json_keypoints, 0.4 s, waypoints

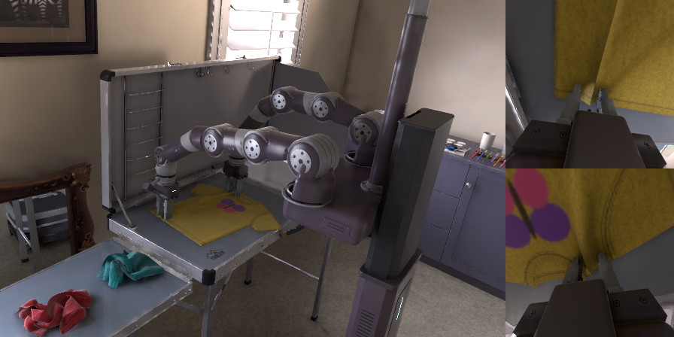R 564 -194 803, 0 0 -100, 99 -14 0, 31. L 619 139 803, 0 0 -100, -99 13 0, 31. Base. Camera -388 1158 1580, 50 -78 -37, -81 -58 11
{"right": {"points": [564.1, -194.7, 922.8, 538.5, -190.8, 802.8, 589.3, -198.0, 802.8]}, "left": {"points": [618.7, 138.6, 923.1, 593.2, 142.1, 803.1, 644.0, 135.3, 803.0]}, "base": [0.0, 0.0, 0.000]}

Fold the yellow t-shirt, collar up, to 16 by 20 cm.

{"right": {"points": [563.2, -194.8, 919.8, 540.0, -191.4, 799.8, 585.9, -197.8, 799.7]}, "left": {"points": [617.5, 138.3, 918.9, 594.2, 141.6, 798.9, 640.0, 135.5, 798.8]}, "base": [0.0, 0.2, 0.000]}
